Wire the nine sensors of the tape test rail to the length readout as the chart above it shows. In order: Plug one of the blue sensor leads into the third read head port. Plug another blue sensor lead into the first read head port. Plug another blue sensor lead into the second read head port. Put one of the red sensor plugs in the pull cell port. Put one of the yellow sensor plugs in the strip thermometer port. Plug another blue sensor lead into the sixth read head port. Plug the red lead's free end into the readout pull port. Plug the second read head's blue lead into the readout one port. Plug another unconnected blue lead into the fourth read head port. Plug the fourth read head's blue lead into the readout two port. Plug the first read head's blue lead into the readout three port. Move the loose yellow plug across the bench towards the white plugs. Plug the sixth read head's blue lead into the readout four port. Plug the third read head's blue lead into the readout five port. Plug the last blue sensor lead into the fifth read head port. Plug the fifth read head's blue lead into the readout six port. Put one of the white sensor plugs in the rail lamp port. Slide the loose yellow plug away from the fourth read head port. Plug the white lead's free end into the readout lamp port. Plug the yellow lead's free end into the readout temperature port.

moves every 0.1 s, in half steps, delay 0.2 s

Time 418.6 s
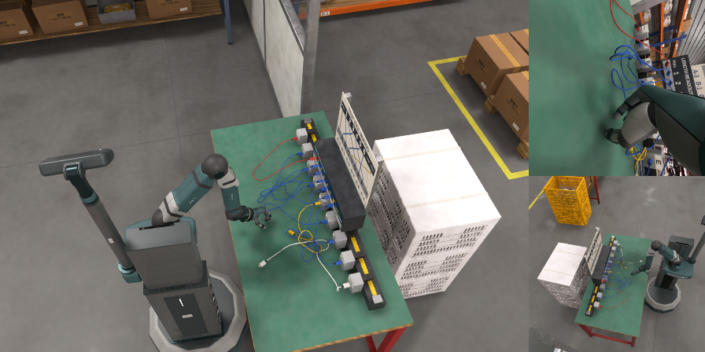C552 R491962533544586473556497583013t514529624i515569625m507544574e444828518

R503502500t502509498i502489498m500500497
R511500500499500499500t502510498i501488498
R521498499497498497500m500500497
R533498494496498493500t501502500i500498500m500500497
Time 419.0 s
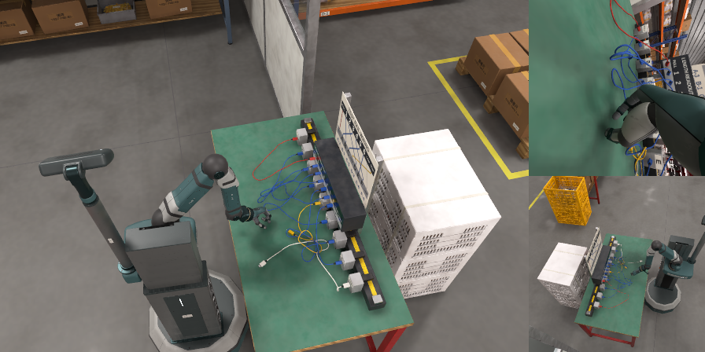C552 R491962533544586473556498583004t515534623i516562624m507544572e445828517

R543496492496498493500t500491502i499507502m500500502
R545496492496498493500m500500502
R545496492493498493500
R543498490493498493500m499500502
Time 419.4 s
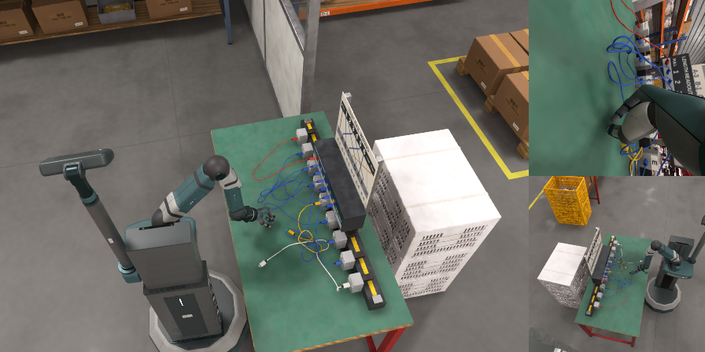C552 R500961532549582470555498584006t516533624i516562625m507544572e446829516

R544498488496500493500
R544502483497504494500
R540506478m500500501
R533508477499506499500
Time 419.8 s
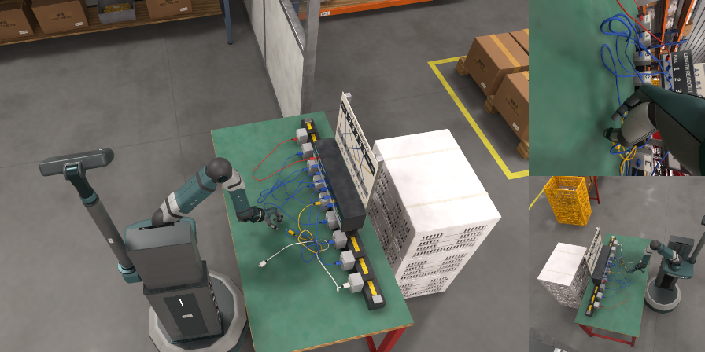C552 R508960530552579468554498584009t515530624i515564625m506544574e449831514

R527506479500506500500
R523502483500504500500
R519502485500504500500
R516502488500504500500t501499501
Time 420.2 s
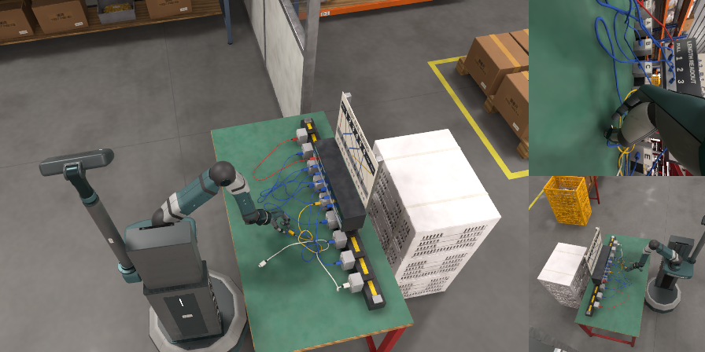C552 R515962526551579465558498582009t515530624i515564625m506544574e452833512

R513502490
R510502493t501498501
R507502496
hold
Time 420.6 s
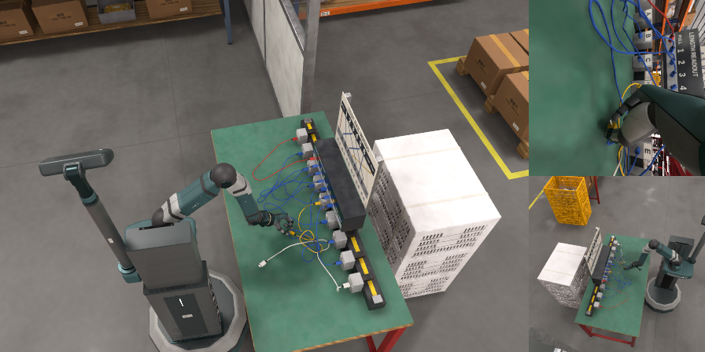C552 R518962523550578464559499580010t514530624i515564625m506544574e452834511

R501502499
hold
hold
Rt502498500
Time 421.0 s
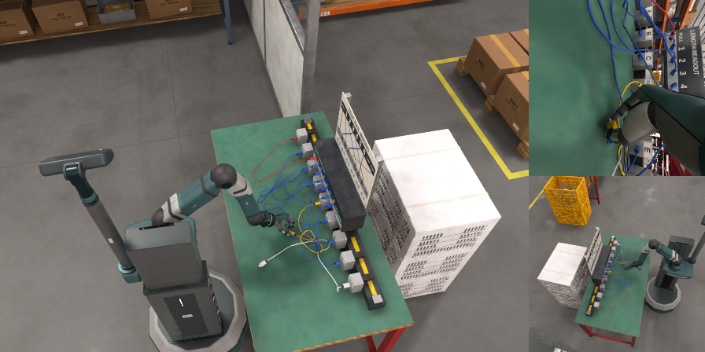C552 R519962523550578464560499580010t514529624i515564625m506544574e453834511

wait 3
Rt501504500i500495500
hold
Rt501505500i501495500
Rt501505500i501494500
Rt501505500i501494500
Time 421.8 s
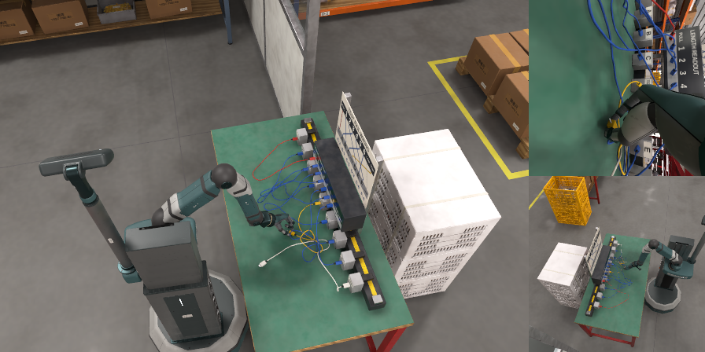C552 R519962523551578464560499580006t514531624i515561626m506544574e453834511

R499504501500500500500t500501500i500496500
R500504500t501510497i502489496m500500499
Rt502519494i503481493m500500497
Rt503524492i505476490
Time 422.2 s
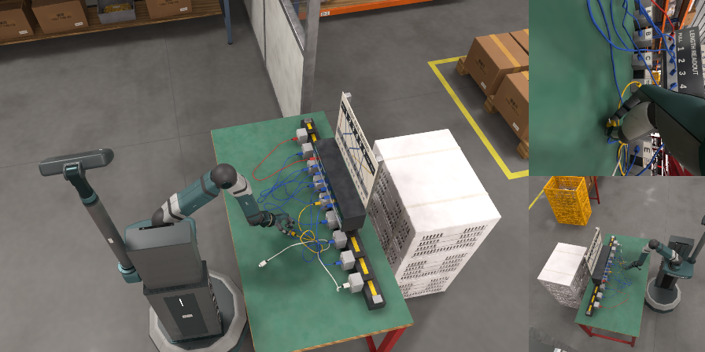C552 R519961523551578464560498580002t515534625i516558626m506544574e453834511

Rm500500497
Rt503522492m500500497
Rm500500497
Rm500500497
R497502500
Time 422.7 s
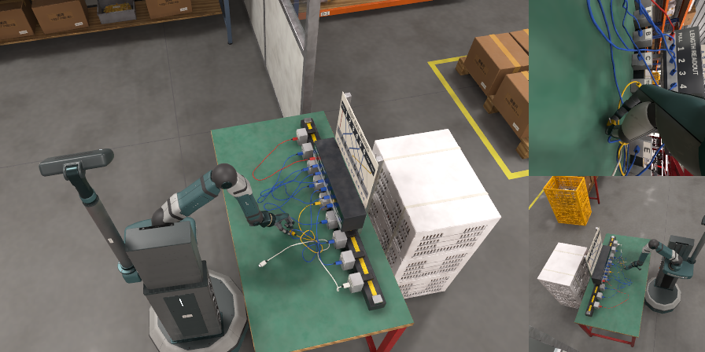C552 R519962523551578464560498580001t515535625i516558626m506544569e453834511

R489502505m500500497
R481502512500498500500
R471502519500494500500
R464502523500494500500m500500497
R459500523500494500500
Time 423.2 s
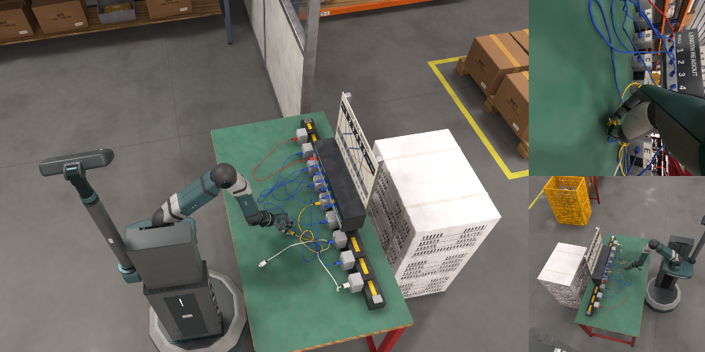C552 R516962525552578465558498581001t515535625i516558626m506544566e452834512

R457500519499494501500
R456500517499494501500
R457500516500494500500t502516495i503482494m500501499
R457500513500494500500t501511497i502488496
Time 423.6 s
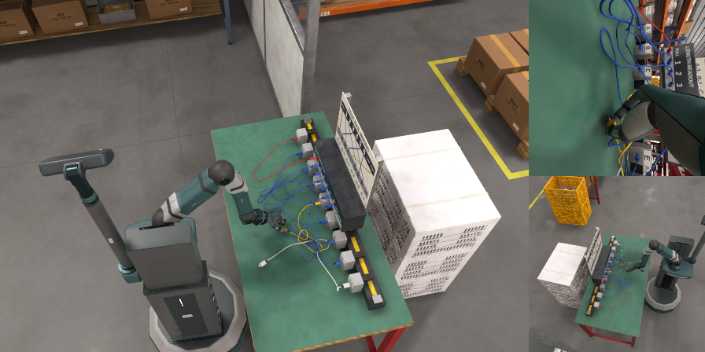C552 R508961528553578467555498584001t515535625i516558626m506545564e450832514

R457502510i502487496
R462502506500496500500
R469502505500496500500
R479502504t502514496i503485495
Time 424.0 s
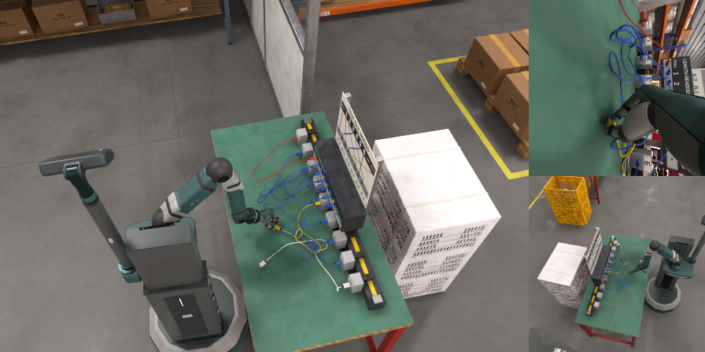C552 R499961531554578470551498586003t514534625i516558626m506546563e448831517

R486502503t502516495i503483494
Rt502518494i503481493
R496502501t503520493i504479492
Rt502518494i503481493
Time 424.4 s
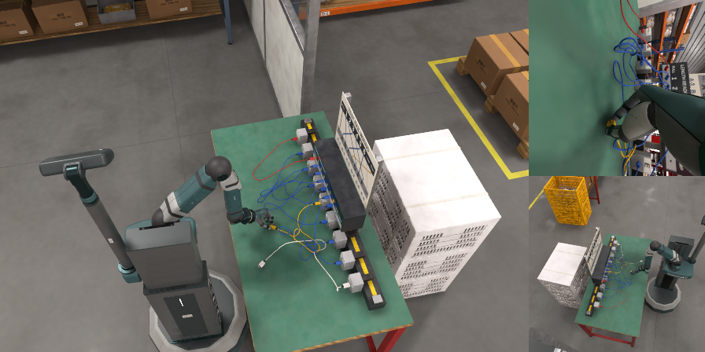C552 R496961531555578470550498587002t515535625i516558626m506546563e447831517

Rt503520493i502479492
Rt503521492i499478490
R500502500499500501500t504519493i504479491
Rt503517494i503481492
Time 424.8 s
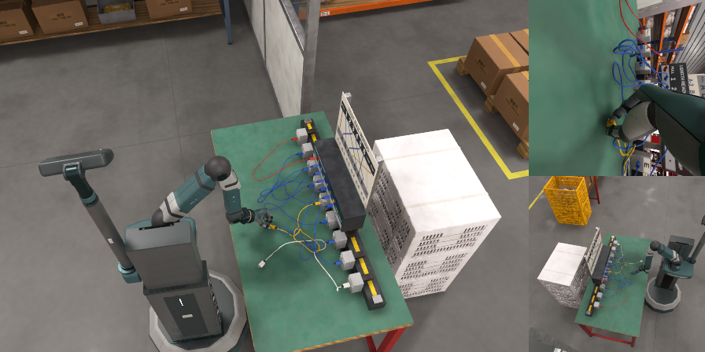C552 R495961531555578471550498587002t513535625i516558626m506545563e447831517

Rt503519493i502479491
Rt504521492i499477490
Rt504519493i503480492
R500502500t504518494i503481493
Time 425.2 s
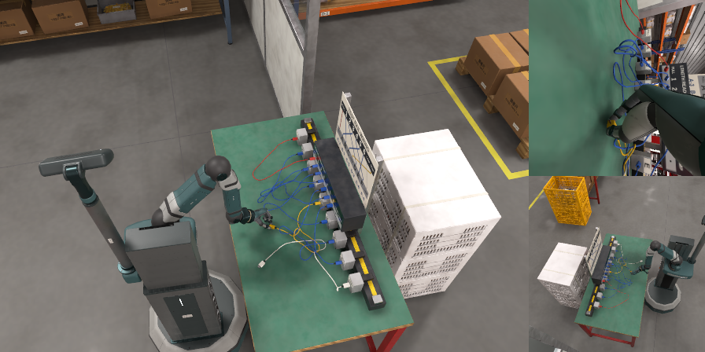C552 R495961531555578470550498587002t513534625i516557626m506545563e447830517

Rt504519493i504479491
Rt503518494i503481493
Rt503520493i503480491
Rt503521492i503478490
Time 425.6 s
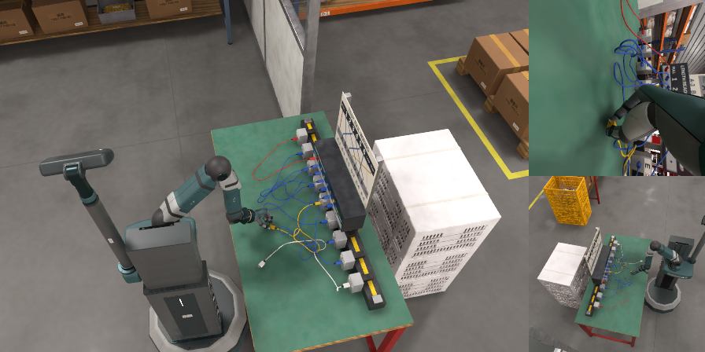C552 R495961531555578470550498587002t513535625i517557626m506545563e447830517

Rt503521493i503479491
R497508500t502509498i497489496
R503500500t503499500i499501500
Rt503498500i500503500
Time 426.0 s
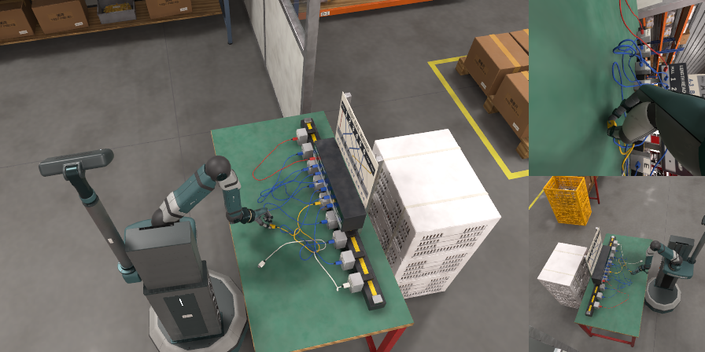C552 R495961531555578471550498587001t510535624i517557626m506545563e447830517

Rt502496500i499505500
Rt502489499i499513499m500500502
Ri499512499m500498507
Rt502495500i499507500m500499504
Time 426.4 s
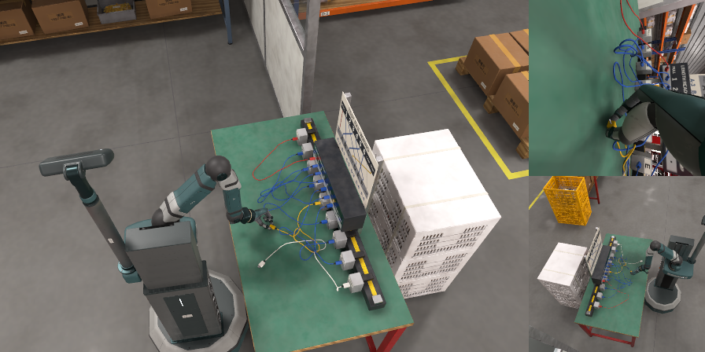C552 R495961531554579470550498587007t512531625i516561626m506545563e447830517

R500498500i499501500m500499508
R500484500
R500466500t501501500
R500450500i500499500m500500502
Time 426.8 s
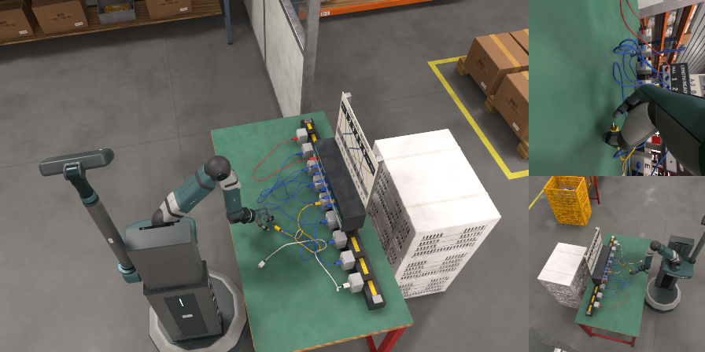C552 R496960531554578470550498587018t515524624i515570626m506543572e446829517

R500442500
R500448500m500500501
R499464499
R500480500
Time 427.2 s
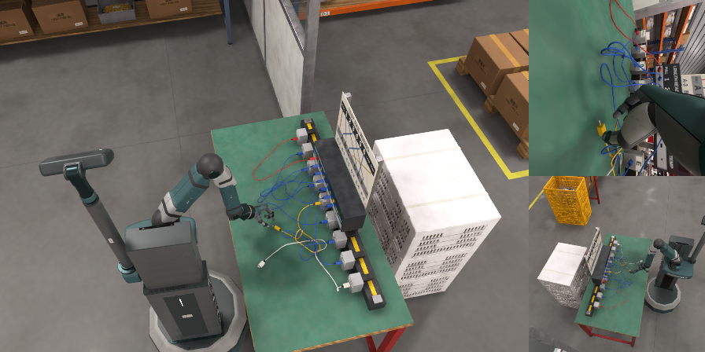C552 R496950531555578470550498587017t515524624i515570626m506543573e437820513

R503490500
R501496499
hold
R500498500
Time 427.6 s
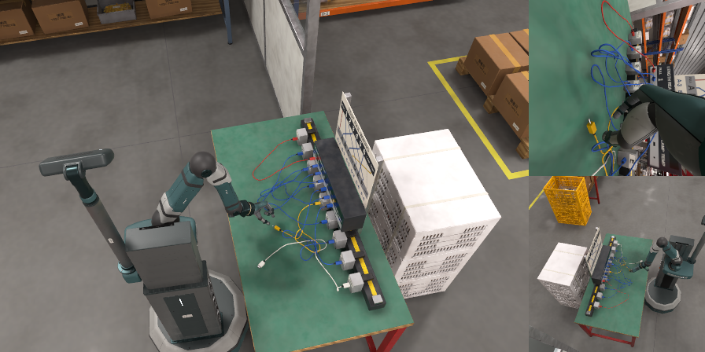C552 R495946531554578470550498587017t515524624i515569626m506543574e434818512

hold
hold
R500486492490496513500
R502472482478492526500
R502464470468488539500
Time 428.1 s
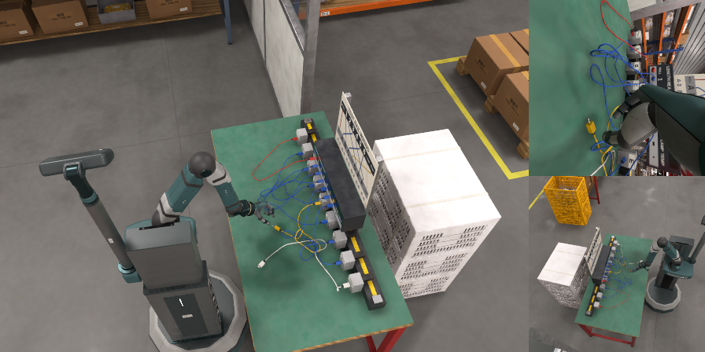C552 R495946531554579470550500587017t515524624i515569626m506543574e432816511

R504468463464484549500
R505476459463480557500
R505484456465478562500
R505492453470476564500
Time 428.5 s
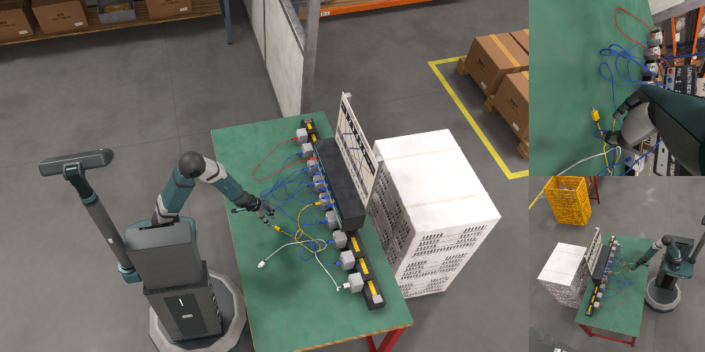C552 R495939523531583453532538587017t515524624i515569626m506543574e425811506

R505496453476476565500
R505500453480474566500
R505502453487474568500
R505504453492476569500
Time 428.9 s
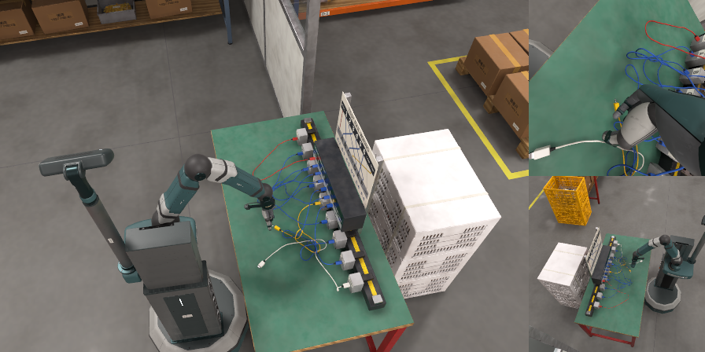C552 R495937513504580440493560579017t515524624i515569626m506543574e436818506

R504506455497478569500
R504510458503478569500
R502516459507480571500
R502524459513484571500
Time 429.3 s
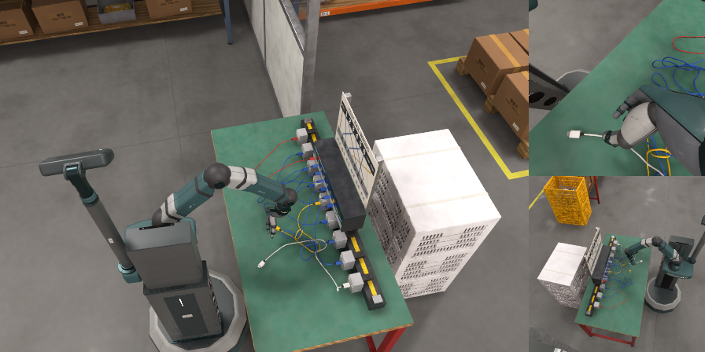C552 R496937504480574436457552573017t515524624i515569626m506543574e454834505

R502534459516488568500
R502546465517490558500
R499556473515494547500
R499554484509498530500
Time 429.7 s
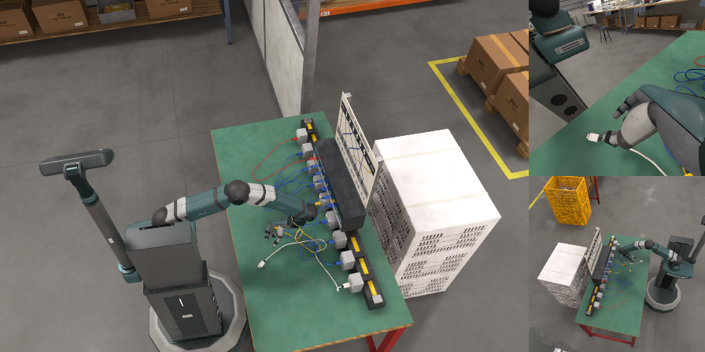C552 R496943494451562439429513570017t515524624i515569626m506543574e469861501

R499542496504498513500
R499526501
R497514503
hold
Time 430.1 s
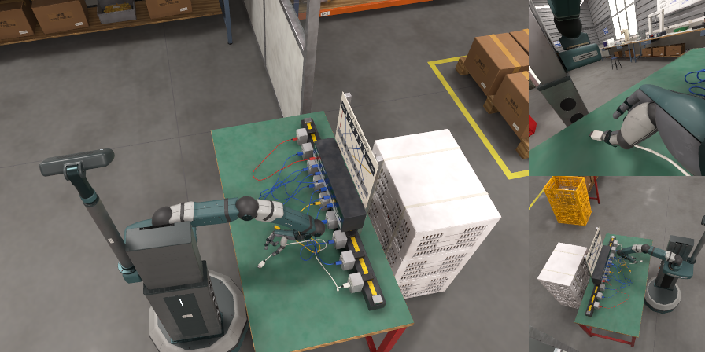C552 R495951492443558441428500569017t515524624i515569626m506543574e472876500

hold
hold
R486506486500504500500
R472512471500508500500
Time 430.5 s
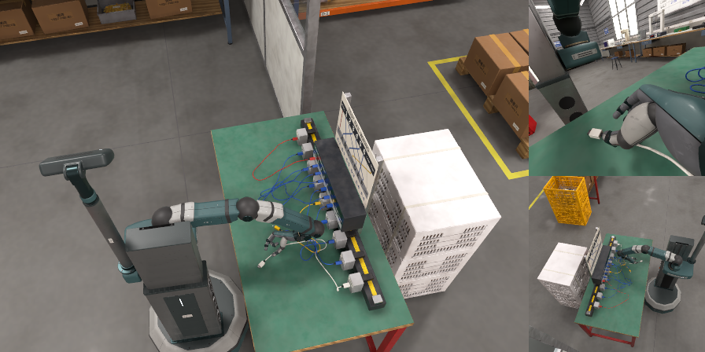C552 R495952492444558441428500569017t515524624i515569626m506543574e472876500

R464518460500510500500
R461522460500512500500
R471528470
R485530484500504500500
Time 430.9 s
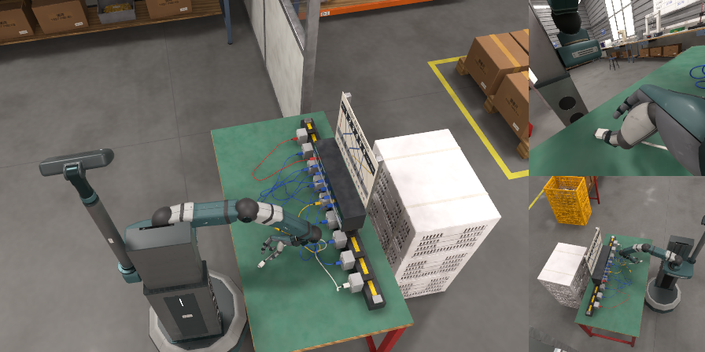C552 R489955486440557444432500573017t515524624i515569626m506543574e472872494

R494526494
R500518500
R500512500
R500508500
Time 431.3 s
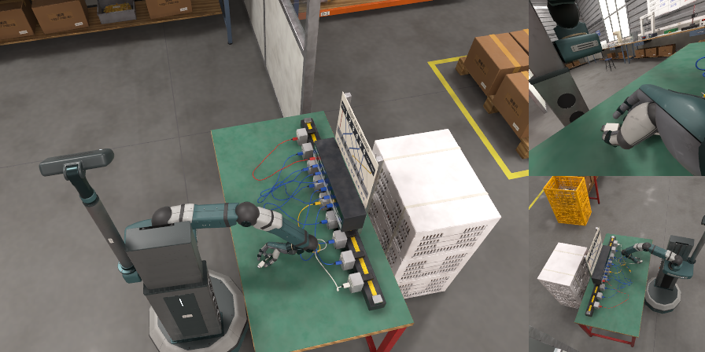C552 R486961483438557446434500575017t515524624i515569626m506543574e472875492

hold
R500502500
hold
Rt499501500i500499500
hold
